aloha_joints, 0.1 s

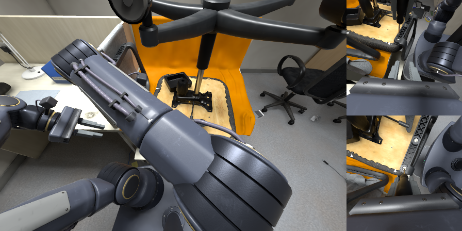R joints -90 48 -36 62 1 99 120, 266 176 229, 17 -21 -96, -89 -45 -6, 27. L joints -8 -29 -45 112 10 94 72, 203 318 183, 20 -74 -65, -97 -26 0, 26. Torso joints 318. Base. Head 9 54. Camera 42 13 572, 57 9 -81, 15 -99 0
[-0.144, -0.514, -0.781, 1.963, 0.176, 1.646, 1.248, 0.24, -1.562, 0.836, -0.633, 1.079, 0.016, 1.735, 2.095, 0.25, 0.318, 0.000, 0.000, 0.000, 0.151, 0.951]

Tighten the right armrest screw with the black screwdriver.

[-0.144, -0.514, -0.781, 1.963, 0.175, 1.646, 1.247, 0.24, -1.501, 0.818, -0.504, 1.067, -0.060, 1.740, 1.660, 0.00, 0.318, 0.000, 0.000, 0.000, 0.149, 0.951]
